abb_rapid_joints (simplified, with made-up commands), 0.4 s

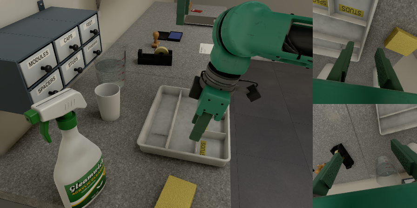R joints -8 -22 64 66 127 139 134, 442 -177 1133, 0 0 -100, 0 100 0, 104. L joints -10 -36 31 98 149 97 161, 349 181 982, 20 0 -98, 0 100 0, 43. Torso joints 555. Camera 353 587 1351, 17 -78 -60, -97 -23 2
T_ROB_R: MoveAbsJ [-7.5,-21.7,63.9,66.2,126.8,139.0,134.3], v10, fine, tool0;
T_ROB_R: g_MoveTo 104.0;
T_ROB_L: MoveAbsJ [-10.4,-36.2,30.8,97.6,148.5,96.6,161.2], v10, fine, tool0;
T_ROB_L: g_MoveTo 43.4;
Set_torso [554.7];

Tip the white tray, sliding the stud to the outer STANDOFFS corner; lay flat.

T_ROB_L: MoveAbsJ [-9.0,-30.7,26.4,90.0,152.2,88.2,163.5], v150, fine, tool0;
T_ROB_L: g_MoveTo 31.4;
